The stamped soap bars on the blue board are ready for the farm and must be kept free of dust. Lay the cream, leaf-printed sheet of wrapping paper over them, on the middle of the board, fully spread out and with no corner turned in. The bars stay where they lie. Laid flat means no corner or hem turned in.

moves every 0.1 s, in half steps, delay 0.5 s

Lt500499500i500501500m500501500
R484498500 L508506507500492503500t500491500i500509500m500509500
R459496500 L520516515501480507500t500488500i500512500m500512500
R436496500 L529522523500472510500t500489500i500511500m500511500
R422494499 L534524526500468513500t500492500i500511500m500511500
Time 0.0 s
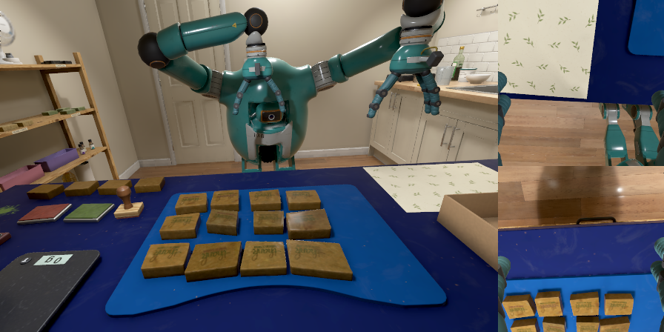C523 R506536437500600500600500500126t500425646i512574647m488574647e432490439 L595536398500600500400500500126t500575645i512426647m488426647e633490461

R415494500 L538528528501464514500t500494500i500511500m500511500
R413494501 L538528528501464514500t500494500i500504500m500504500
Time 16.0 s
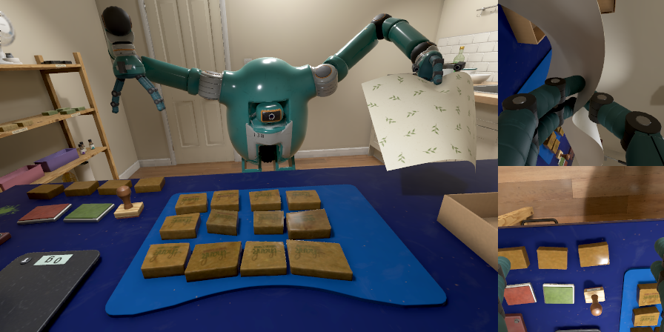C523 R410529437500600500600500500126t500425646i512574647m488574647e382496501 L620522410463530412485405474000t500505647i512496647m488494648e638476530

L421482451502500499500
L416486447
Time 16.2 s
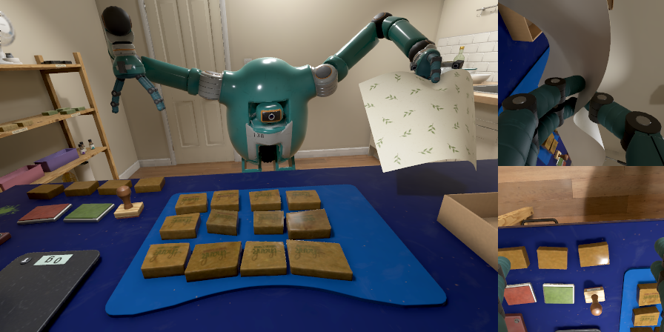C523 R410529437500600500600500500126t500425646i512574647m488574647e382496501 L616520408463529412485404475000t500505647i512496647m488494648e639477528

L417490449e535560407
L423490452e542598394
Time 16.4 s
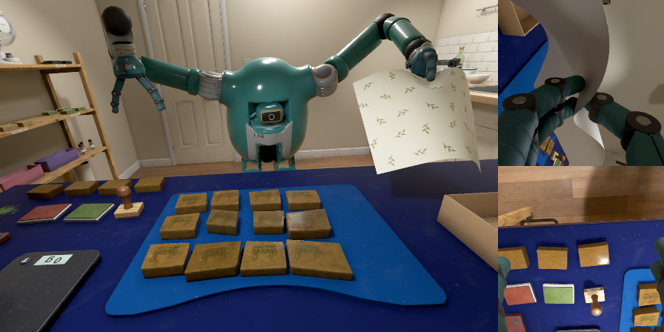C523 R410529437500600500600500500126t500425646i512574647m488574647e382496501 L609518404463529412485404475000t500505647i512496647m488494648e642479524

L427492454501500502500
L425494455
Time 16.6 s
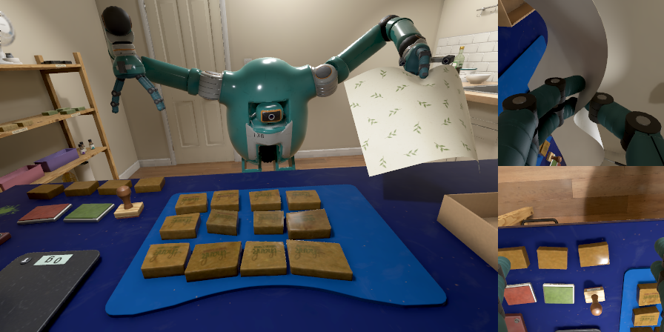C523 R410529437500600500600500500126t500425646i512574647m488574647e382496501 L601516399463529412485404475000t500505647i512496647m488494648e644481517

L420500452
L413498447
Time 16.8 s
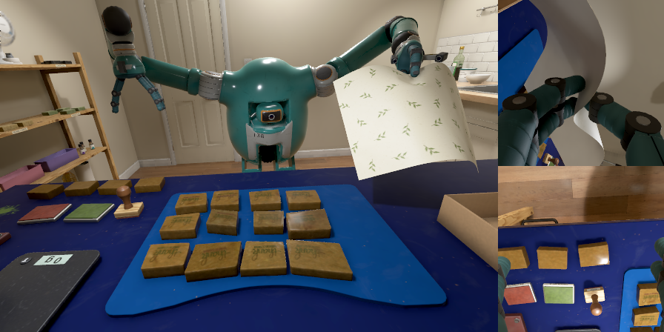C523 R410529437500600500600500500126t500425646i512574647m488574647e382496501 L591515393463530412485405474000t500505647i512496647m488494648e648487507

L409500445
L407504446502500499500
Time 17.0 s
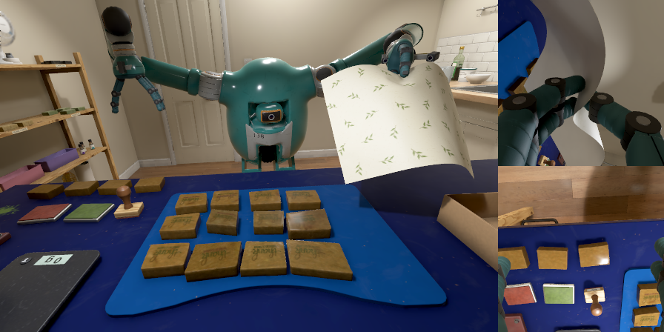C523 R410529437500600500600500500126t500425646i512574647m488574647e382496502 L583514388463530412485405474000t500505647i512496647m488494648e652500494

L407504446
L407504446
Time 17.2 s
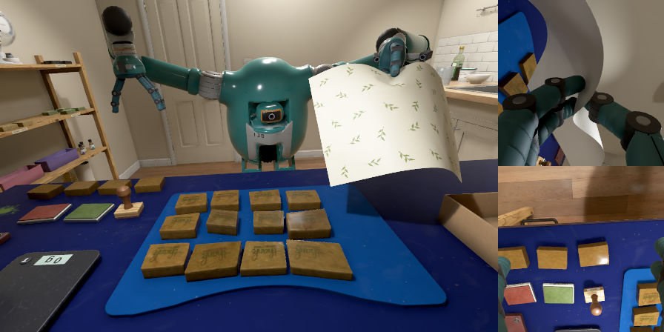C523 R411529437500600500600500500126t500425646i512574647m488574647e382496502 L575513383463530412486405474000t500505647i512496647m488494648e650513479

L410506447500498500500
L412506448
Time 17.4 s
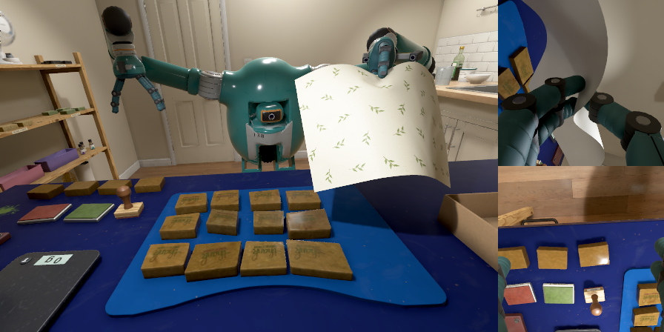C523 R410529437500600500600500500126t500425646i512574647m488574647e382496501 L565513377463530412486405474000t500505647i512496647m488494648e643521465

L410506447
L410508447
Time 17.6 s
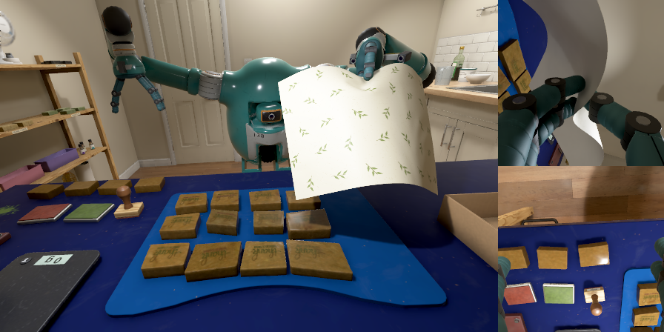C523 R410529437500600500600500500126t500425646i512574647m488574647e382496501 L555513371463531412486405473000t500505647i512496647m488494648e635524453

L410508447500500500500
L413508447
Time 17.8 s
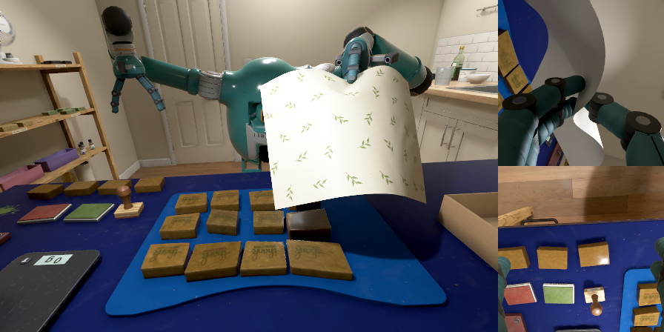C523 R410529437500600500600500500126t500425646i512574647m488574647e382496501 L545514365464531412486405473000t500505647i512496647m488494648e625525445

L413508447500498500500
L412510448
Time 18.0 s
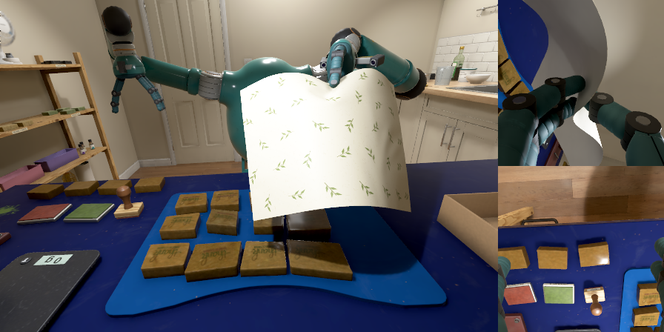C523 R410529437500600500600500500126t500425646i512574647m488574647e382496501 L535514359464531412486405472000t500505647i512496647m488494648e615526438

L423522472503500500500
L441540509506500501500
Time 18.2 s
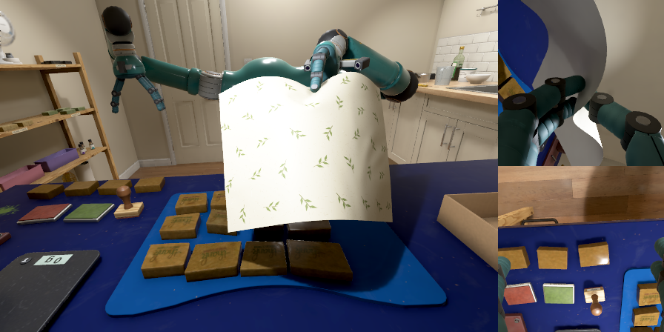C523 R410529437500600500600500500126t500425646i512574647m488574647e382496501 L526515353464531412486405472000t500505647i512496647m488494648e605526433

L467552545508500501500
L488558571510500502500
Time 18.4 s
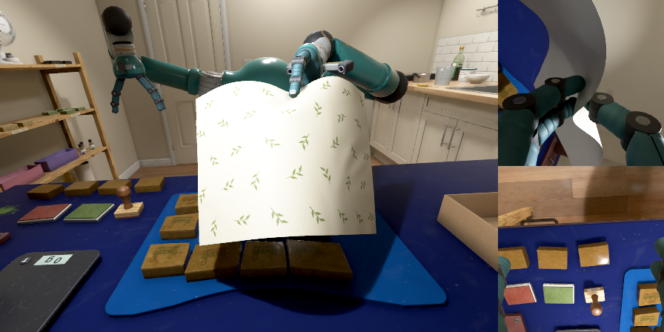C523 R410529437500600500600500500126t500425646i512574647m488574647e382496501 L516516347465531412486405472000t500505647i512496647m488494648e595525430

L500564580511500501500
L501570577514500499500
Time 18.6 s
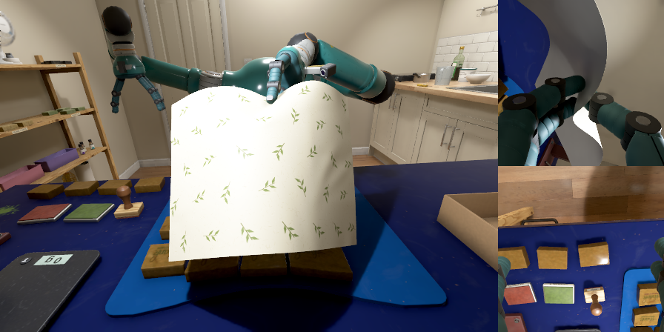C523 R410529437500600500600500500126t500425646i512574647m488574647e382496501 L506518342465532412486405471000t500505647i512496647m488494648e585525428

L501574571516500500500
L500578567517500499500
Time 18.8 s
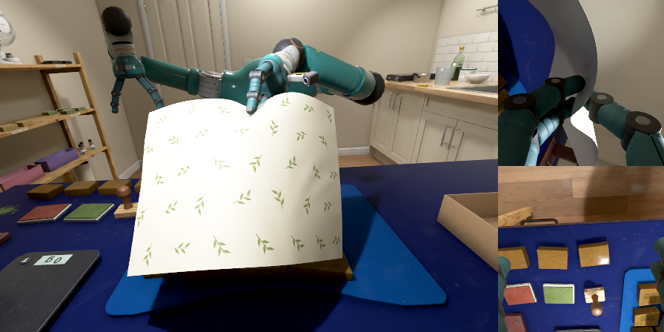C523 R410529437500600500600500500126t500425646i512574647m488574647e382496501 L500524347465535413486406468000t500505647i512496647m488494648e584527428

L501578561517500499500
L500576554517500499500
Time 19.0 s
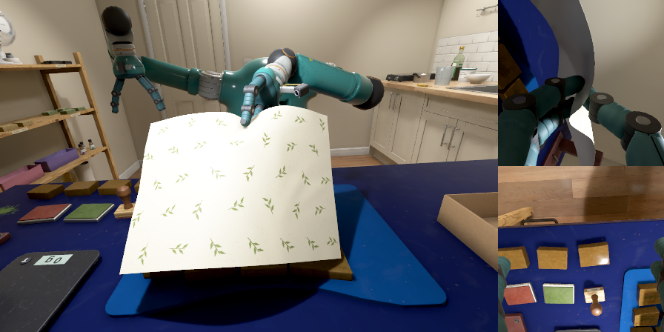C523 R410529437500600500600500500126t500425646i512574647m488574647e382496502 L500529353465537414486407465000t500505647i512496647m488494648e587532429

L501572546516500500500e504542512
L500564538514500501500e503540513
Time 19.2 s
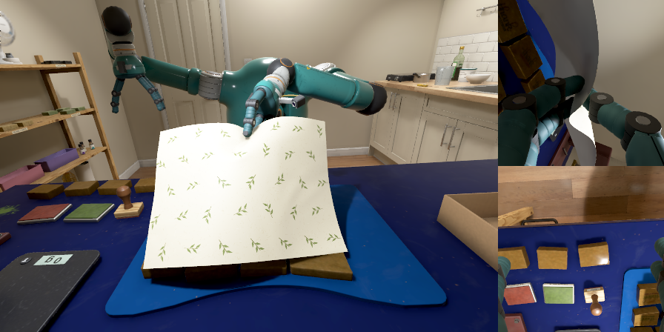C523 R410529437500600500600500500126t500425646i512574647m488574647e382496502 L500537362465542416486409460000t500505647i512496647m488494648e589536430

L500556531513500500500
L499546527510500500500
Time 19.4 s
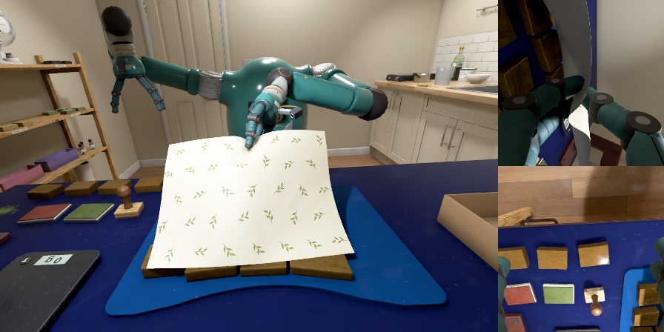C523 R410529437500600500600500500126t500425646i512574647m488574647e382496502 L500546369465547419486412455000t500505647i512496647m488494648e590540431

L499538521507500499500
L500530516507500499500
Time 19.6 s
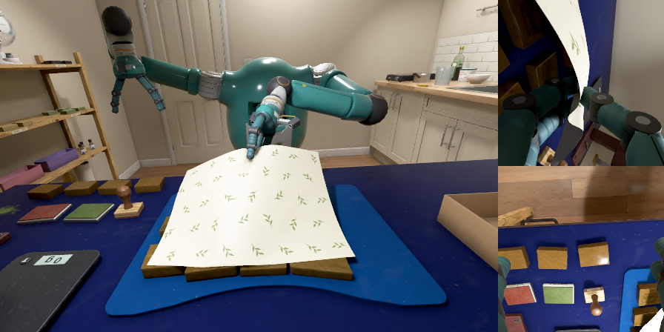C523 R410529437500600500600500500126t500425646i512574647m488574647e382496501 L500554375465552422486415450000t500505647i512496647m488494648e591545433

L500518510
L501508504
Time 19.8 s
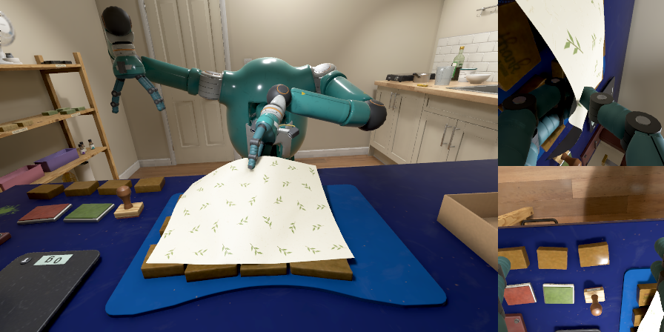C523 R410529437500600500600500500126t500425646i512574647m488574647e382495502 L500561379465556425486417445000t500505647i512496647m488494648e592548434

hold
hold
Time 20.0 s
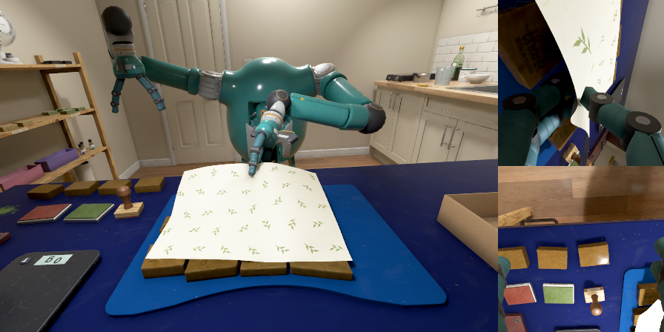C523 R410529437500600500600500500126t500425646i512574647m488574647e382495502 L500566382465558427486419443000t500505647i512496647m488494648e592550435

hold
hold
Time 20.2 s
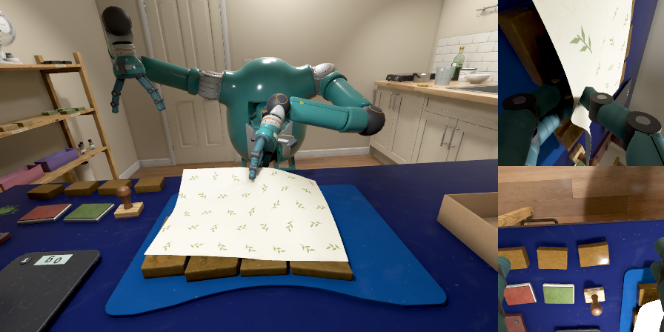C523 R410529437500600500600500500126t500425646i512574647m488574647e382495502 L500569383465560428486421441000t500505647i512496647m488494648e592551435

hold
hold
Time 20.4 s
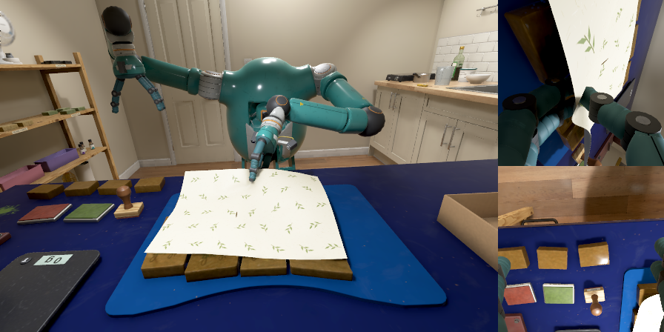C523 R410529437500600500600500500126t500425646i512574647m488574647e382495502 L500570383465560428486421441000t500505647i512496647m488494648e592552435

hold
hold
